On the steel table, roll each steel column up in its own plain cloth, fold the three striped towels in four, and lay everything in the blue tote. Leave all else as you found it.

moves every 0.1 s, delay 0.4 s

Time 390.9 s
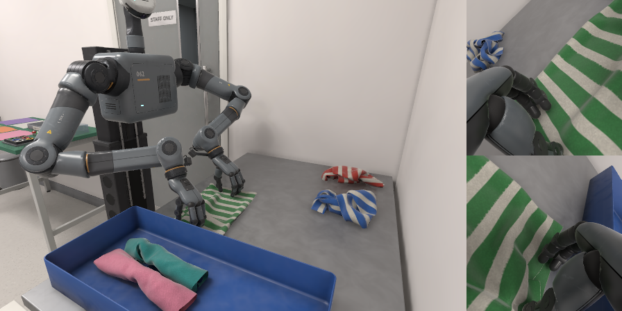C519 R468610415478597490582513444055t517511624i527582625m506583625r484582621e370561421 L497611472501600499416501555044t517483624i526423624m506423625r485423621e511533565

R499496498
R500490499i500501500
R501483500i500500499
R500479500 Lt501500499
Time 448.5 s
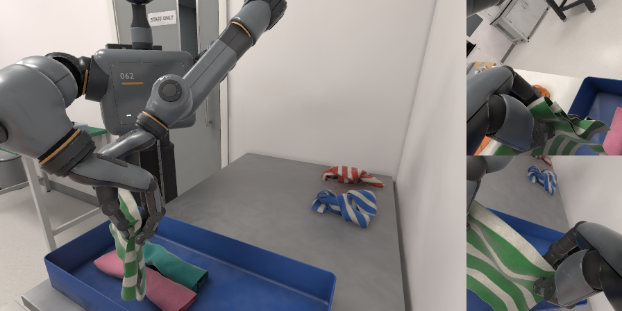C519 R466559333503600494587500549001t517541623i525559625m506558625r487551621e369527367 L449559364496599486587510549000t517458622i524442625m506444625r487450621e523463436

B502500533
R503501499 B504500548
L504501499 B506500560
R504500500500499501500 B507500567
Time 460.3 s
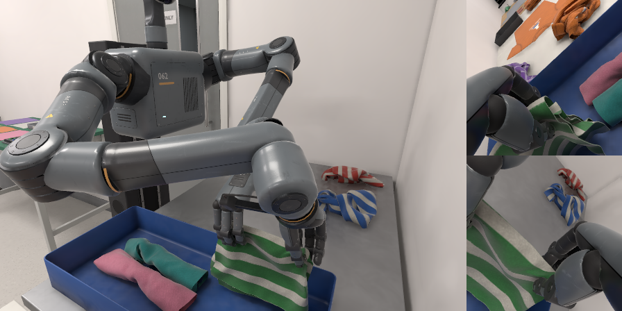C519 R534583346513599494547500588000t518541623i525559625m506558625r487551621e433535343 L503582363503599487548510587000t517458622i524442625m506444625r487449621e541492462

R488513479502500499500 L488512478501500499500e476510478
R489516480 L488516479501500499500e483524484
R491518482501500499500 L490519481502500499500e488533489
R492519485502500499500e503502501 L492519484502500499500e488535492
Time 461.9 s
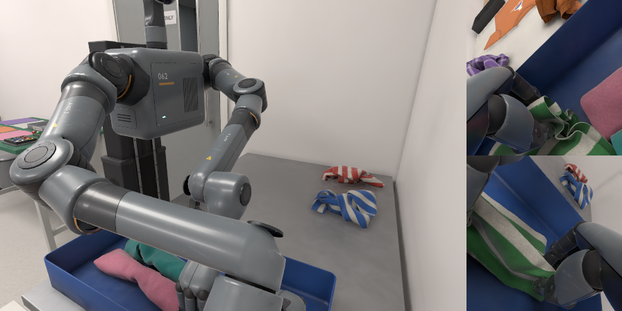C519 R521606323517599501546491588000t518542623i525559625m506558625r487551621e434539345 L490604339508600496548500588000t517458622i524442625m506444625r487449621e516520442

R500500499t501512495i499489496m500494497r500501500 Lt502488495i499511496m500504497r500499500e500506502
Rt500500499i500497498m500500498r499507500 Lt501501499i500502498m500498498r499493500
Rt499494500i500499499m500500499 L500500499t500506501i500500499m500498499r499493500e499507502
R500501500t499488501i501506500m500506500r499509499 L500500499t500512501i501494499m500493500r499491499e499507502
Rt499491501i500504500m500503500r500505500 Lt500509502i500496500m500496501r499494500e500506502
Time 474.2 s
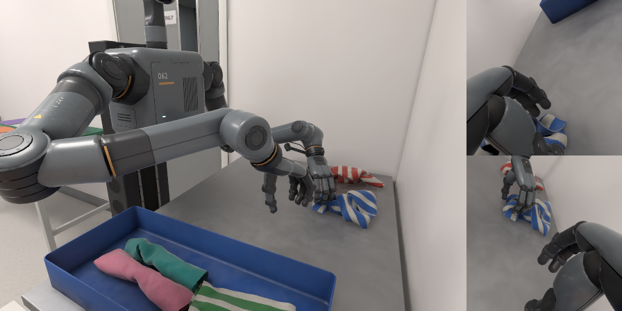C519 R533574383508600505585491552049t516514624i527579624m506580625r484580621e425535343 L573603448501599490490510599049t517486624i527421625m506420625r484420621e500574522

L501512487
L500508492
L500503498
hold
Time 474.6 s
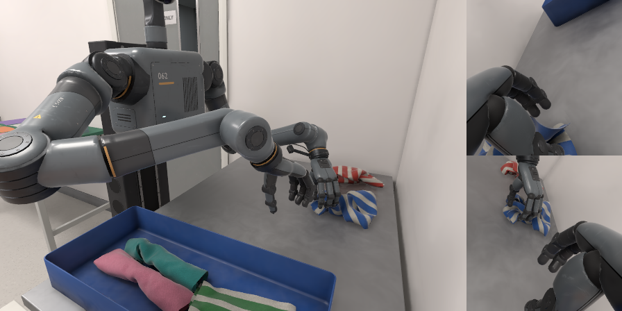C519 R533574383508600505585491552049t516514624i527579624m506580625r484580621e425535343 L574603439501599490490510599049t517486624i527421625m506420625r484420621e503574518

hold
hold
hold
hold
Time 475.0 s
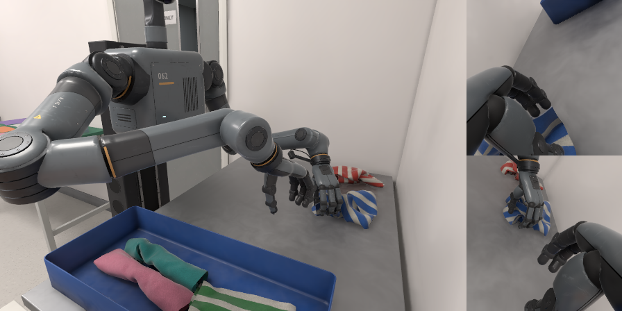C519 R533574383508600505585491552049t516514624i527579624m506580625r484580621e425535343 L574607436501599490490510599049t517486624i527421625m506420625r484420621e503574515

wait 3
L502501497502500500500
L504502493504500500500
L505503491504500501500
L504504492504500501500
L502504496503500500500
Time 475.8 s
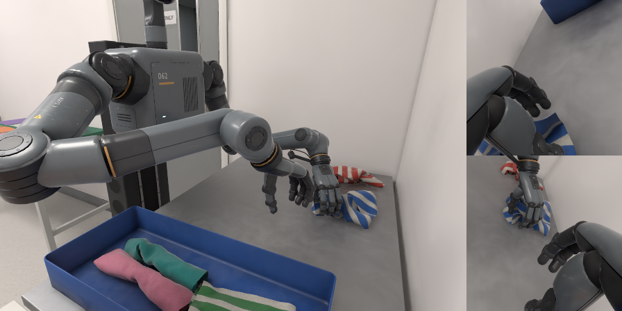C519 R533574383508600505585491552049t516514624i527579624m506580625r484580621e425535343 L575607435501600491490509599049t517486624i527421625m506420625r484420621e504574515

L500506499
L500506500e497502497
L500506500
L500504500
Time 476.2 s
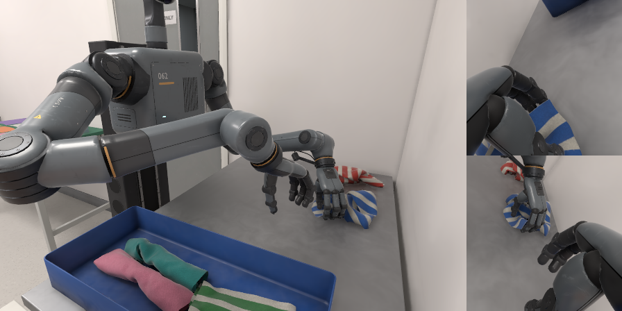C519 R533574383508600505585491552049t516514624i527579624m506580625r484580621e425535343 L576608433500600496490504599049t517486624i527421625m506420625r484420621e507573512

hold
Lt500497500i500503500m500503500r500503500
Lt501492499i500504500m500503499r501506500
Lt501483497i499509499m500505499
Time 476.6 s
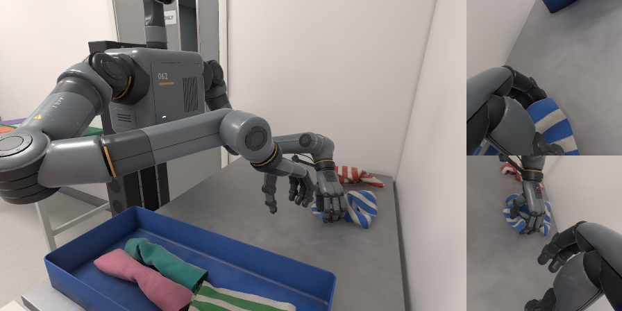C519 R533574383508600505585491552049t516514624i527579624m506580625r484580621e425535343 L576610433501600497490503599049t516486624i527421625m506420625r484420621e507574511

R500500500 Lt502476495i499512498m500507498r500505500
Li499512498m500507499r500505500
Lt501491498i499507499m500506499r501506500
Lt499514504i500495502m500500502r500501500
Lr500498500
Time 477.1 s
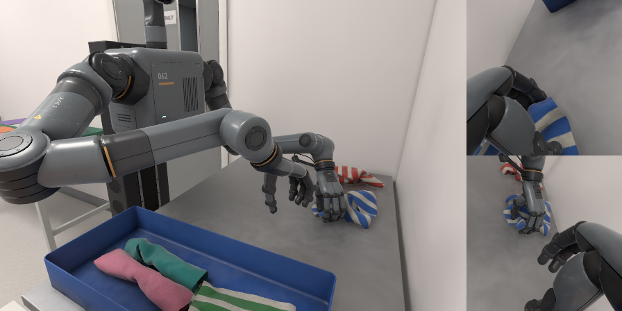C519 R533574383508600505585491552049t516514624i527579624m506580625r484580621e425535343 L576611433501600497490503599033t517475622i526427624m506424624r485426621e507574511

Lt499512503i500496501m500500501r500499500
Lt499505501r500501500
Lt500500501i500503500m500503500r500503500
Lt500496500i500502500m500501500r501506500
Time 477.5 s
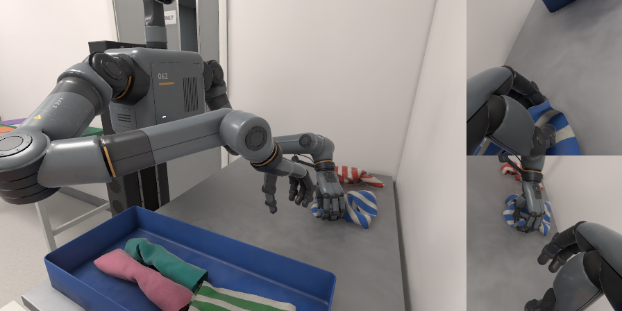C519 R533574383508600505585491552049t516514624i527579624m506580625r484580621e425535343 L576611433501600497490503599021t518469622i525432624m506429624r485430621e507574511

Lt501487497i500506499m500503499
Lt502478493i499511497m500506498r500505500
Lt502480494i499511497m500506498
Li499508498m500505499r500502500
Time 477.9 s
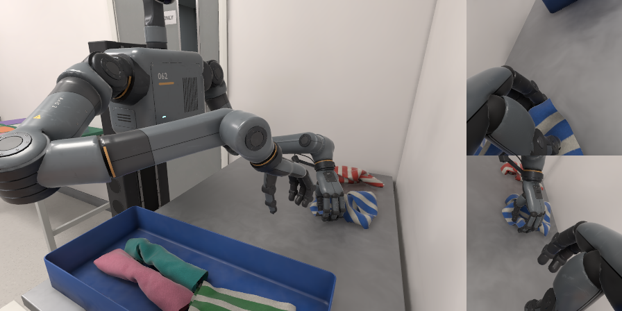C519 R533574383508600505585491552049t516514624i527579624m506580625r484580621e425535343 L576610433501600497490503599026t517474624i525432625m506431625r486432621e507574511

Lt500493498i500505499m500504499r500503500
Lt500493498i500506499m500504500r500503500
Li499507498r500503500
Lt501492497i499508498m500503500r500503500
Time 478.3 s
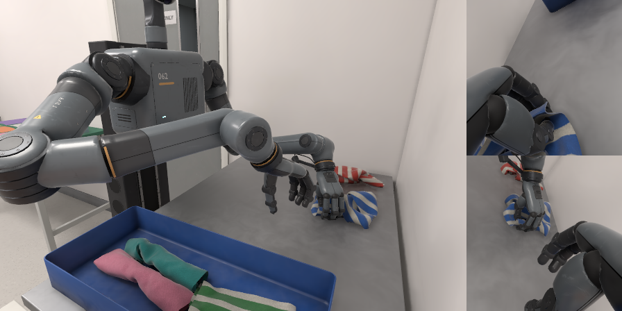C519 R533574383508600505585491552049t516514624i527579624m506580625r484580621e425535343 L576611433501600497490503599000t519455618i525441622m506437623r486436621e507574511

Lt501492497m500503500r500503500
Li499509497m500503499r500503500
Lt502491496i499510497m500503499r500503500
Lt502490496m500503499
Lr500502500
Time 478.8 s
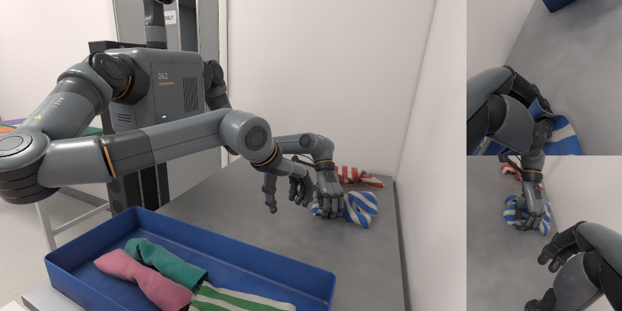C519 R533574383508600505585491552049t516514624i527579624m506580625r484580621e425535343 L576611433501600497490503599000t518454619i525441623m506441623r486440621e507574511

Lm500503499
Li499510496
Lt502489496m500504499r500501500
hold
hold
Lt502489495i499512496r500501500
Lm500505498
Lr500501500
Lt502488495r500501500
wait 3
Lr500501500
hold
hold
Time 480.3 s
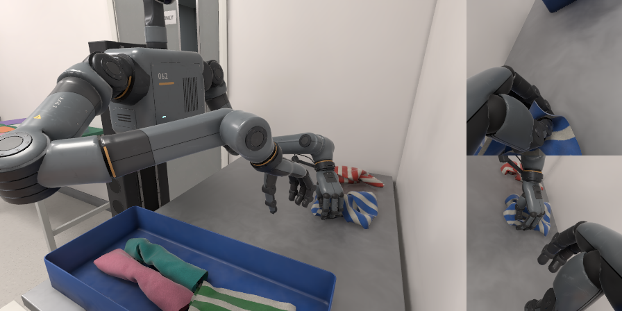C519 R533574383508600505585491552049t516514624i527579624m506580625r484580621e425535343 L576611433501600497490503599000t518453620i525442624m506443624r487447621e507574511

Li499513495
hold
hold
Lm500505498
hold
hold
hold
hold
hold
hold
hold
hold
hold
Lt502487494
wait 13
L501492502499499500500
L502483504499498500500
L503479505499497500500
L503478504498497500500
L503477504498497500500
L503475504498496500500
R500499500500501500500 L504473504498494499500
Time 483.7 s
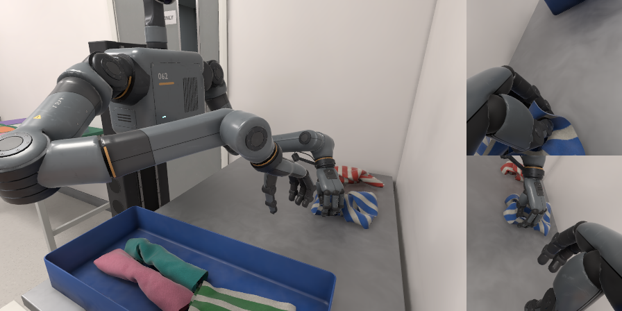C519 R533574383508600505585491552049t516514624i527579624m506580625r484580621e425535343 L577606434501600496488504599000t518453620i524442624m506443624r487447621e507573512

R499498500500501499500 L504472504498493499500
R499497500501502498500 L504470504497492499500
R500496500 L505468504496491498500e498501496
R500494500501501499500 L505467503496491498500
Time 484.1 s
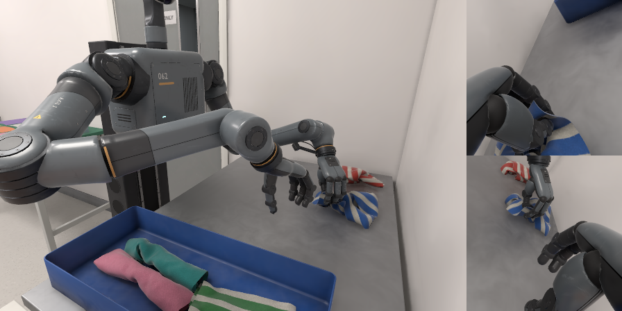C519 R533574383508600505585491552049t516514624i527579624m506580625r484580621e425535343 L579596435502600492482508598000t518453620i524442624m506444624r487447621e507573513

R500493500501502498500 L505466503497491499500
R499493500 L505465503497491499500
R499492500500502499500 L505464503497491499500
R500491500501502499500 L505463503497492499500
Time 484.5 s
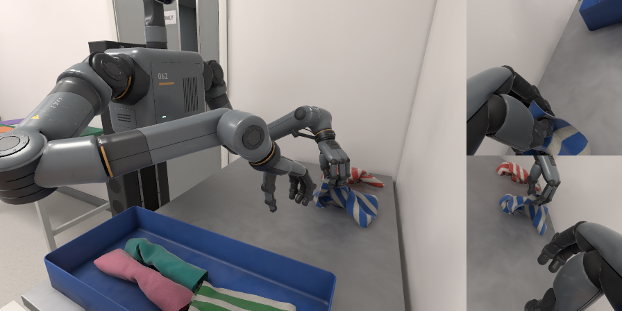C519 R533572383510599506586489550049t516514624i527579624m506580625r484580621e423535343 L581582437505599488470513594000t518453620i524442624m506444624r487447621e507573512

R500492500501502498500 L505463502497492498500
R499492500 L504464502496491498500
R499491500501501499500 L503463502496491499500e509496488
R500492500501502499500 L501464501497491499500
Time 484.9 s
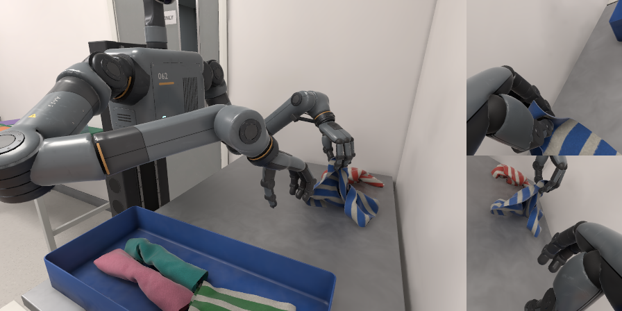C519 R533569383512599506587486548049t516514624i527579624m506580625r484580621e422534343 L583567438509598484458518589000t518453620i524442624m506444624r487447621e511572510

R500493500501502498500 L500464500497491498500
R500493500501502498500 L500465500497491498500
R499493499501503497500 L499466501497492497500
R500494499501503497500 L499466500497492496500
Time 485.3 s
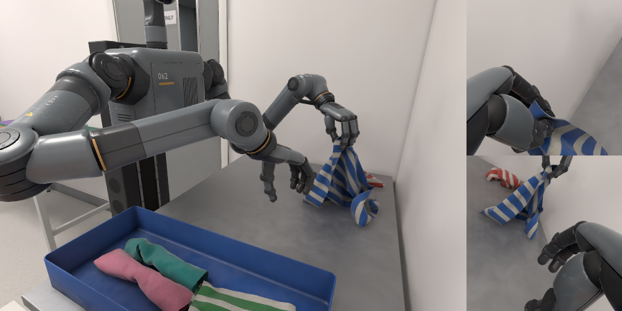C519 R533565383514599508588484545049t516514624i527579624m506580625r484580621e421534342 L585551439513597480447524581000t518453620i524442624m506444624r487447621e515570505

R501494499501503497500 L498466499497492497500
R502493499501503497500 L498466499498492497500
R502493499501503497500 L498466499498492497500
R502493499501504497500 L498465499497492497500
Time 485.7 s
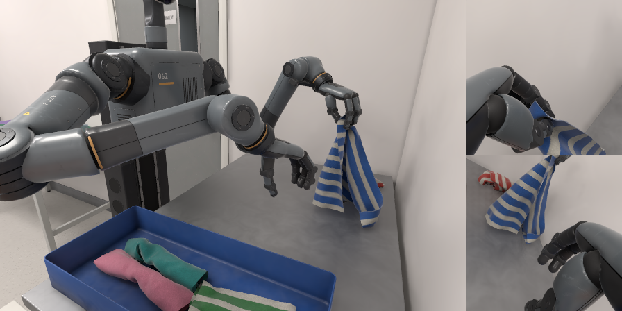C519 R533563382518598508589480542049t516514624i527579624m506580625r484580621e419534342 L585536439520596478438530573000t518453620i524442624m506444624r487447621e520566502

R502494498502504497500 L498466499497492496500
R503494498502503496500 L497466498497492496500
R503494498501503497500 L496466497497492497500
R503493498501503497500 L496465497497492497500
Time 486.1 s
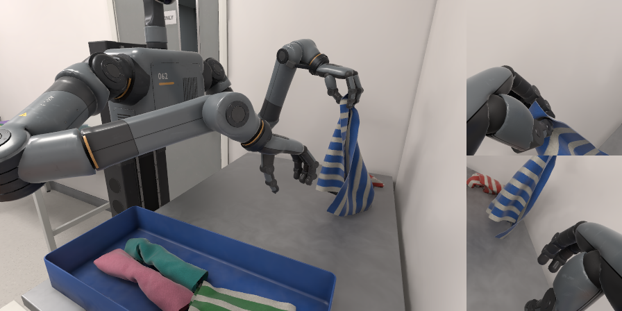C519 R534560382522597509589476538049t516514624i527579624m506580625r484580621e418534343 L584523438526594477432534565000t518453620i524442624m506444624r487447621e525562498

R503493498501503497500 L496466497497492497500
R504494498501504497500 L495466497497492497500
R503494498501503497500 L495468498498492497500
R502496499501502498500 L497480498499495498500
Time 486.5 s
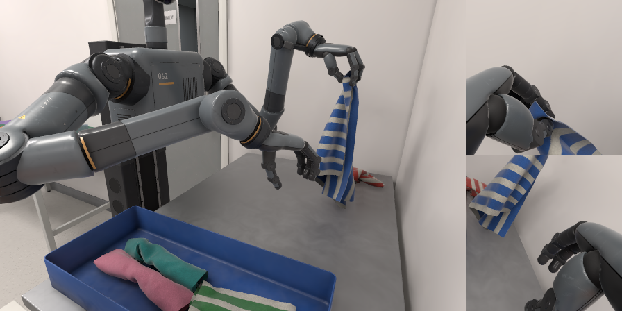C519 R536557381528596510590471532049t516514624i527579624m506580625r484580621e417536344 L583506437534591476426542553000t518453620i524442624m506444624r487447621e534553491

L499493499
hold
hold
hold
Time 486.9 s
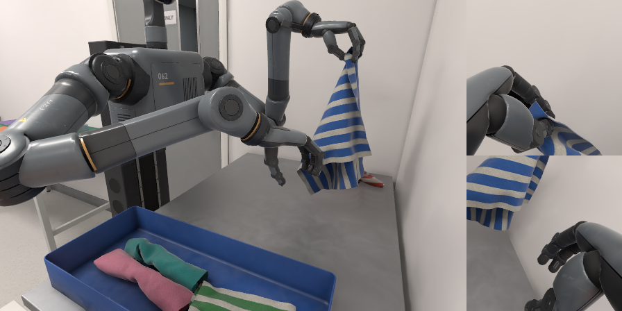C519 R537554380532594510590467528049t516514624i527579624m506580625r484580621e417537344 L582493436540589477423546543000t518453620i524442624m506444624r487447621e539545487

hold
hold
hold
hold
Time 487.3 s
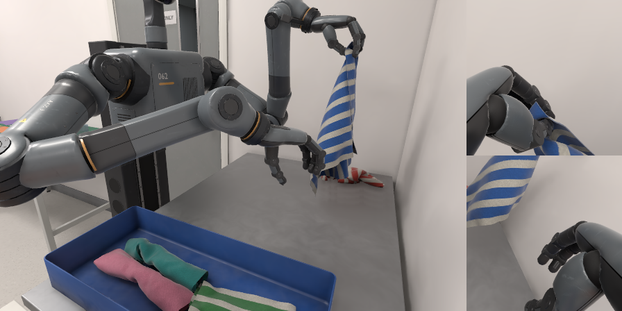C519 R538554380533594510590466527049t516514624i527579624m506580625r484580621e417537344 L582491436541588478422547542000t518453620i524442624m506444624r487447621e540544486

hold
hold
B498500500
B492500500
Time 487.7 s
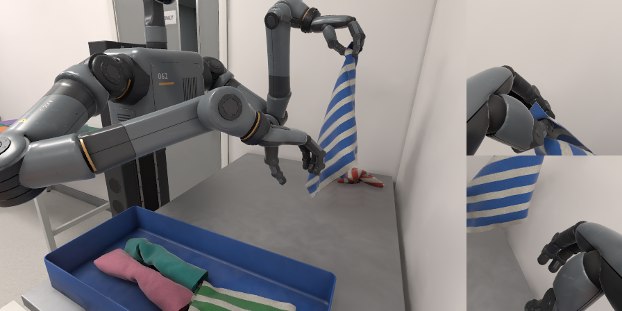C519 R537554380533594510590466527049t516514624i527579624m506580625r484580621e417537344 L582491436541588478422547542000t518453620i524442624m506444624r487447621e540544486

B481500500
B469500501
B458500502
B450500502
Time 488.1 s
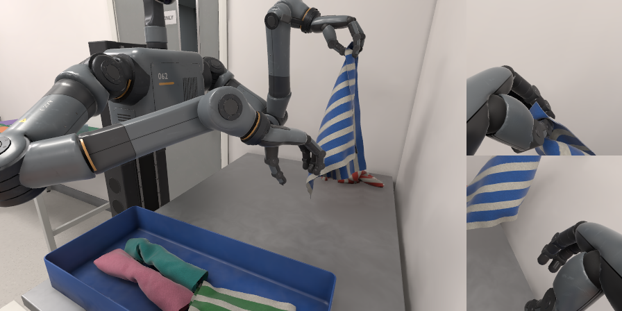C519 R537554380532594510590466527049t516514624i527579624m506580625r484580621e415537345 L582492436541588478422547542000t518453620i524442624m506444624r487447621e538544487

B443500502
B438500503
B434500503
B434500504
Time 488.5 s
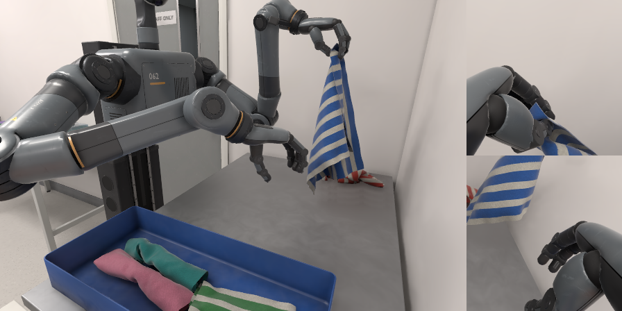C519 R527554386532594510590466527049t516514624i527579624m506580625r484580621e406537350 L572492442541589478422547542000t518453620i524442624m506444624r487447621e529544493

B435500503
B438500503
B443500503
B451500503
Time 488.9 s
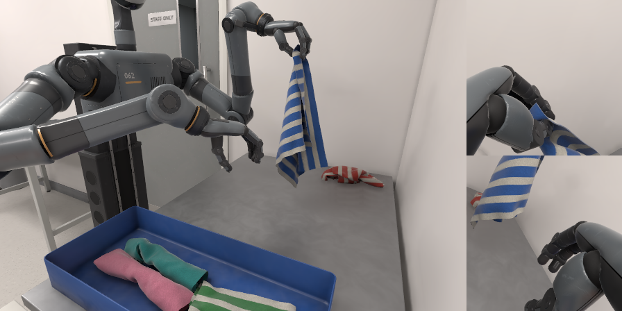C519 R505554400532594510590466528049t516514624i527579624m506580625r484580621e384537363 L549492456541588478422547541000t518453620i524442624m506444624r487447621e506544506

B460500502
B470500501
B481500501
B492500500
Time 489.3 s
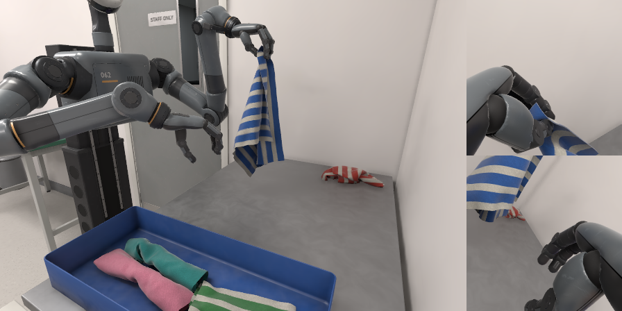C519 R479554416533594511590466529049t516514624i527579624m506580625r484580621e357537379 L522491473542588478422547541000t518453620i524442624m506444624r487447621e477544523

hold
hold
hold
hold
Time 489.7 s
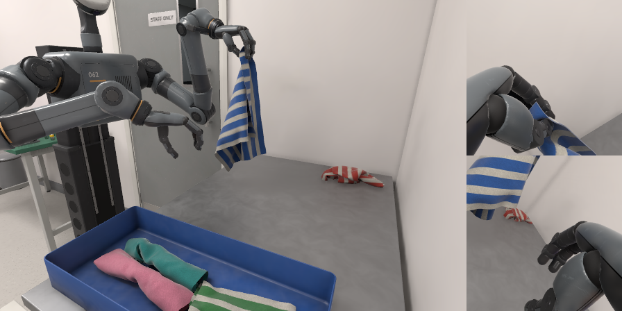C519 R469554422533594511589466529049t516514624i527579624m506580625r484580621e350537383 L512491479542588479422547540000t518453620i524442624m506444624r487447621e469544528

hold
hold
hold
hold
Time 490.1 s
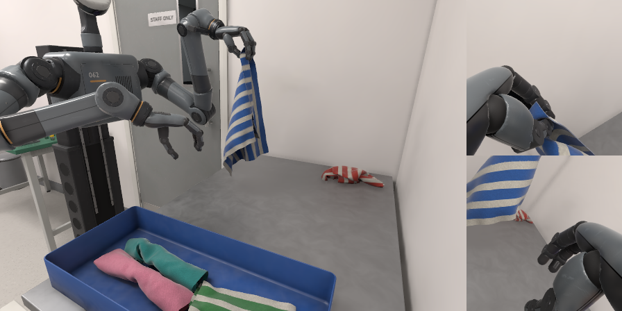C519 R470554422532594511590466529049t516514624i527579624m506580625r484580621e350537383 L513492478542588479421547540000t518453620i524442624m506444624r487447621e470544528

hold
hold
hold
hold
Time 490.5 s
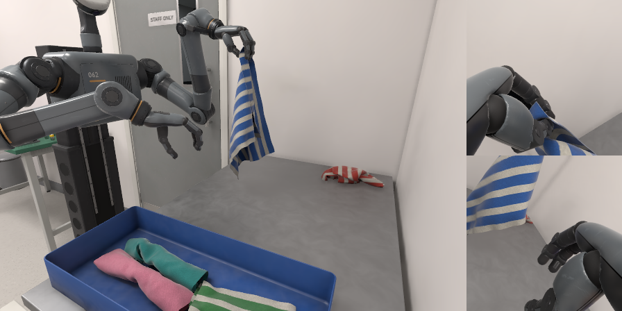C519 R470554422532594511589466529049t516514624i527579624m506580625r484580621e350537383 L513491478542588479421547540000t518453620i524442624m506444624r487447621e470544528

hold
hold
hold
hold
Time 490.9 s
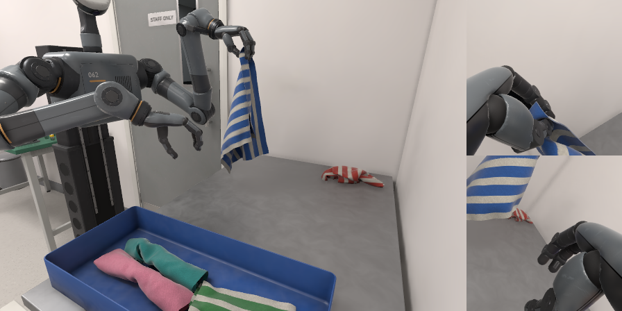C519 R470554422532594511589466529049t516514624i527579624m506580625r484580621e350537383 L513491478542588479421547540000t518453620i524442624m506444624r487447621e470544528

hold
hold
hold
hold
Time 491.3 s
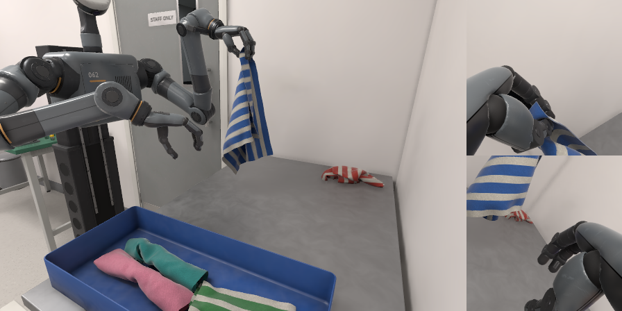C519 R470554422532594511589466529049t516514624i527579624m506580625r484580621e350537383 L513491478542588479421547540000t518453620i524442624m506444624r487447621e470544528

hold
hold
hold
hold
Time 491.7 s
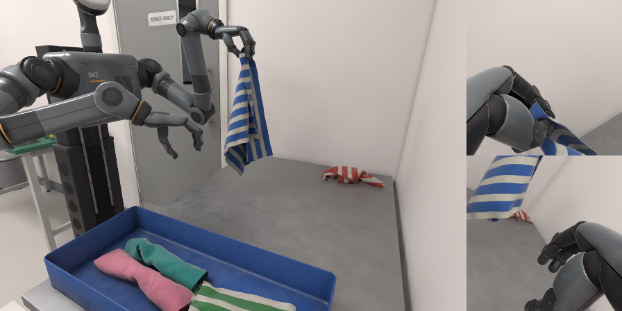C519 R470554422532594511589466529049t516514624i527579624m506580625r484580621e350537383 L513491478542588479421547540000t518453620i524442624m506444624r487447621e470544528

hold
hold
hold
hold
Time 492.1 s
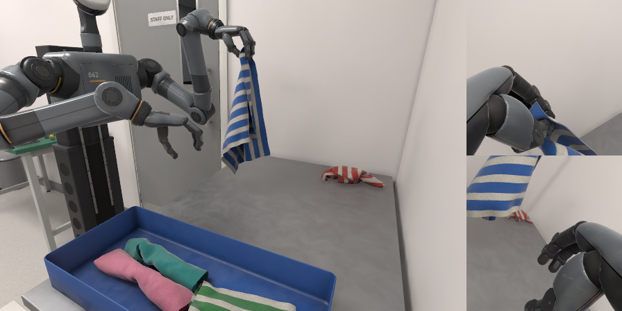C519 R470554422532594511589466529049t516514624i527579624m506580625r484580621e350537383 L513491478542588479421547540000t518453620i524442624m506444624r487447621e470544528

hold
hold
hold
hold
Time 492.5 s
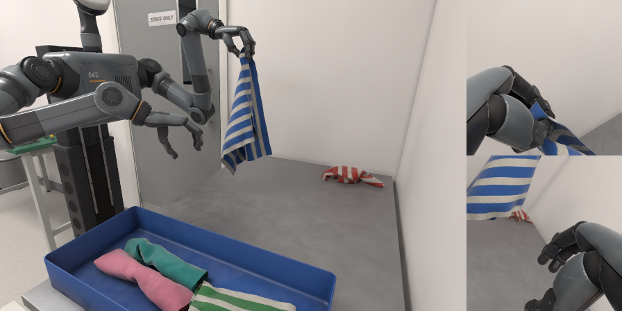C519 R470554422532594511589466529049t516514624i527579624m506580625r484580621e350537383 L513491478542588479421547540000t518453620i524442624m506444624r487447621e470544528

hold
hold
hold
hold
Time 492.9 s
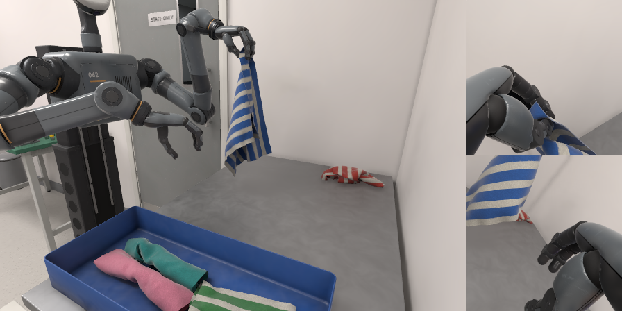C519 R470554422532594511589466529049t516514624i527579624m506580625r484580621e350537383 L513491478542588479421547540000t518453620i524442624m506444624r487447621e470544528

hold
hold
hold
hold
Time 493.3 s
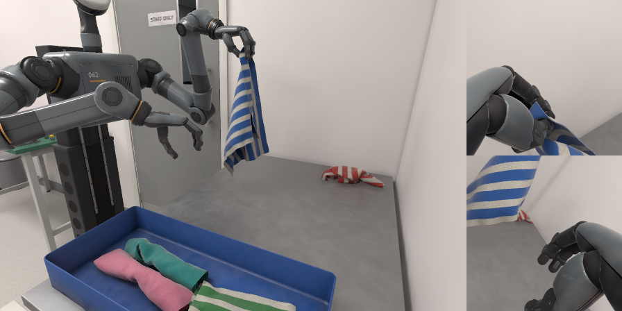C519 R470554422532594511589466529049t516514624i527579624m506580625r484580621e350537383 L513491478542588479421547540000t518453620i524442624m506444624r487447621e470544528

hold
hold
hold
hold
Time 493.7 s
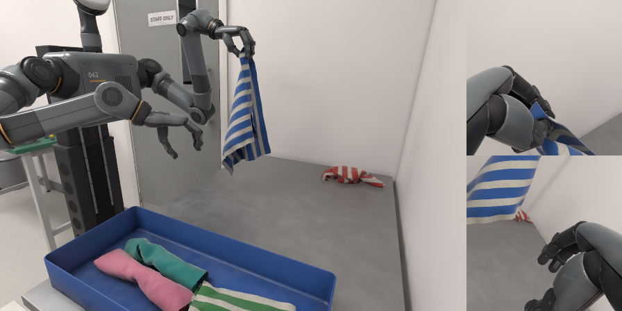C519 R470554422532594511589466529049t516514624i527579624m506580625r484580621e350537383 L513491478542588479421547540000t518453620i524442624m506444624r487447621e470544528

hold
hold
hold
hold
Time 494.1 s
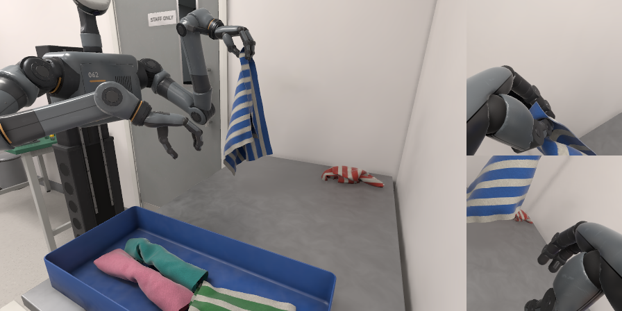C519 R470554422532594511589466529049t516514624i527579624m506580625r484580621e350537383 L513491478542588479421547540000t518453620i524442624m506444624r487447621e470544528

hold
hold
hold
hold
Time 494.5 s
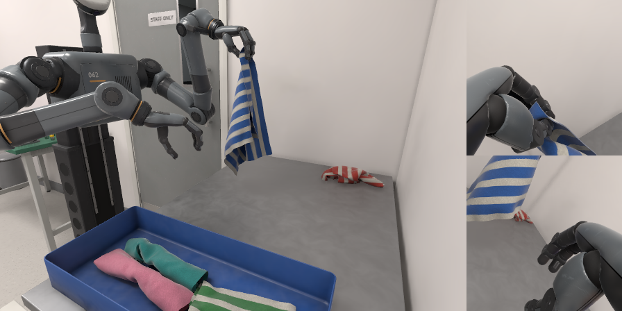C519 R470554422532594511589466529049t516514624i527579624m506580625r484580621e350537383 L513491478542588479421547540000t518453620i524442624m506444624r487447621e470544528

hold
hold
hold
hold
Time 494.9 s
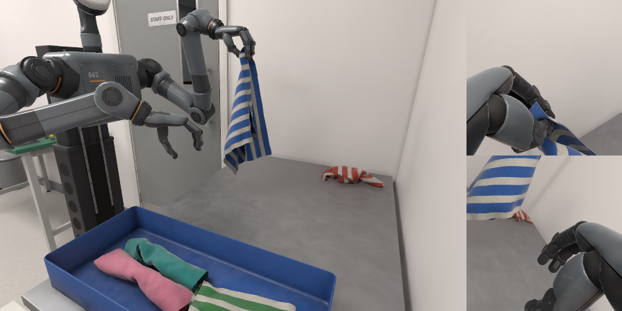C519 R470554422532594511589466529049t516514624i527579624m506580625r484580621e350537383 L513491478542588479421547540000t518453620i524442624m506444624r487447621e470544528

hold
hold
hold
hold
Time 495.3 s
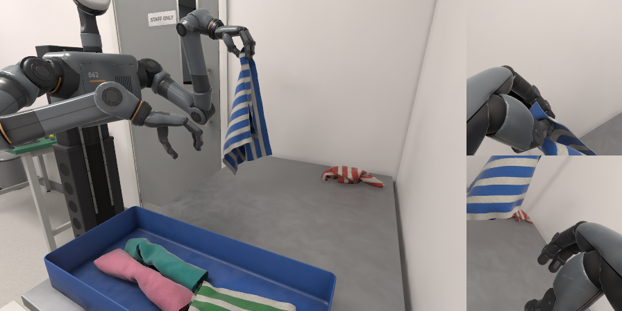C519 R470554422532594511589466529049t516514624i527579624m506580625r484580621e350537383 L513491478542588479421547540000t518453620i524442624m506444624r487447621e470544528

hold
hold
hold
hold
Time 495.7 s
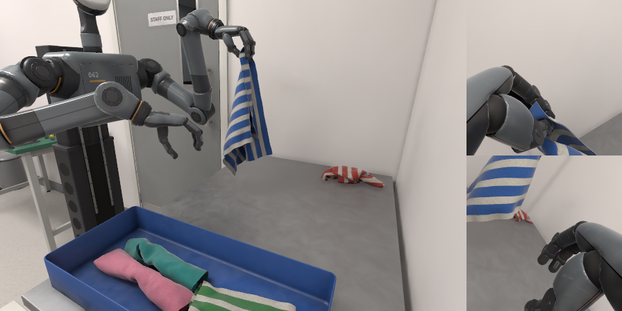C519 R470554422532594511589466529049t516514624i527579624m506580625r484580621e350537383 L513491478542588479421547540000t518453620i524442624m506444624r487447621e470544528

hold
hold
hold
hold
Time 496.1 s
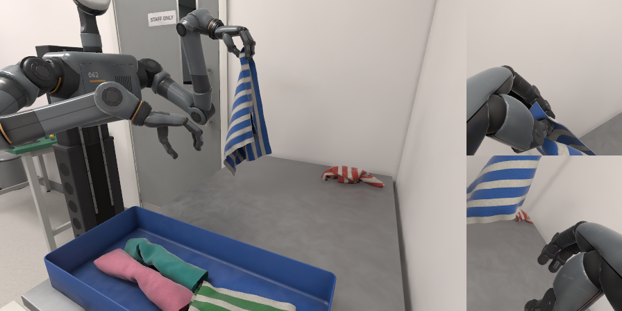C519 R470554422532594511589466529049t516514624i527579624m506580625r484580621e350537383 L513491478542588479421547540000t518453620i524442624m506444624r487447621e470544528

hold
hold
hold
hold
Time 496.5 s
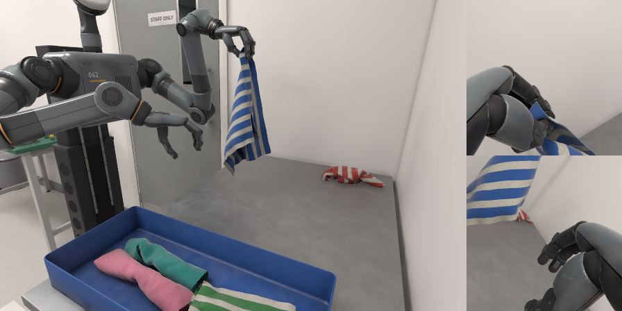C519 R470554422532594511589466529049t516514624i527579624m506580625r484580621e350537383 L513491478542588479421547540000t518453620i524442624m506444624r487447621e470544528

hold
hold
hold
hold
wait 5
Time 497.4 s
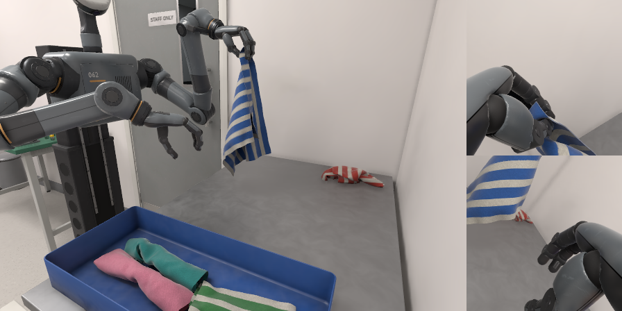C519 R470554422532594511589466529049t516514624i527579624m506580625r484580621e350537383 L513491478542588479421547540000t518453620i524442624m506444624r487447621e470544528

hold
hold
hold
hold
